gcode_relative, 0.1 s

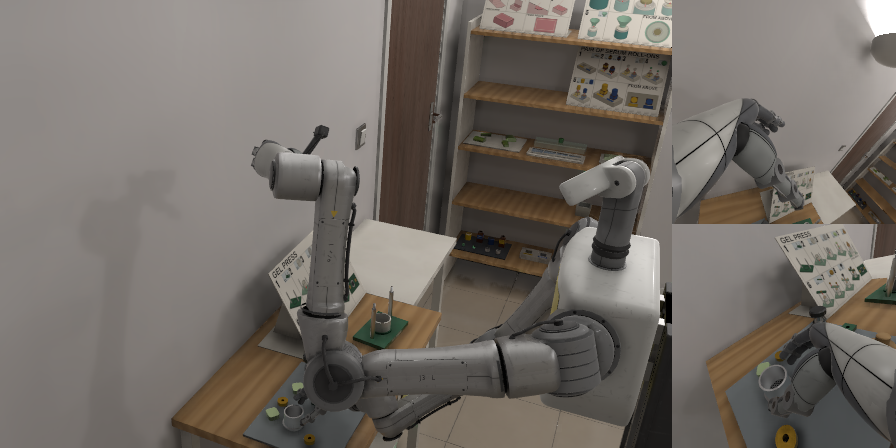R 681 19 60, 67 40 -63, 51 -86 0, 64, tips 12 11 134, 25 91 135, 7 91 135, -11 43 71. L 652 111 767, -4 -89 -45, -98 13 -16, 104, tips 9 10 133, 25 -112 135, 7 -113 135, -11 -113 131. Base. Camera 101 1242 1252, 34 -83 -44, -92 -39 3

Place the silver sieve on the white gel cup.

T1 G91 G1 X3.8 Y2.2 Z-3.6 A-0.1 B-0.3 C0.0 S63.5
T1 M100 (index) 0.2 -1.8 -0.2
T2 G91 G1 X-0.1 Y0.3 Z0.0
